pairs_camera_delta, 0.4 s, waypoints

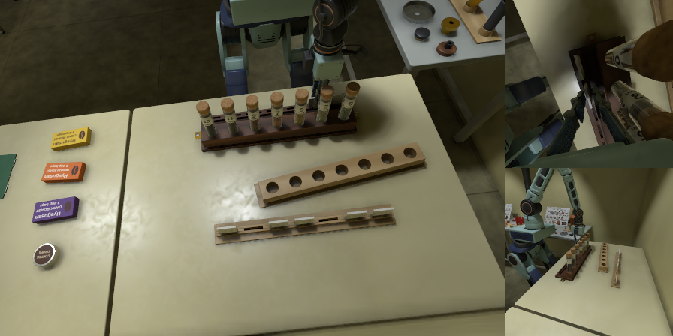R 186 -201 828, 8 44 90, 9 89 -44, 19. Base. Camera 728, -8 -44 -90

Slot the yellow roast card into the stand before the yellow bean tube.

position x=-2 y=-15 z=-32 rotation rx=+0.0 ry=+0.0 rz=-0.5 grip=+4 | base forward=+0 left=+0 turn_left=+0.0
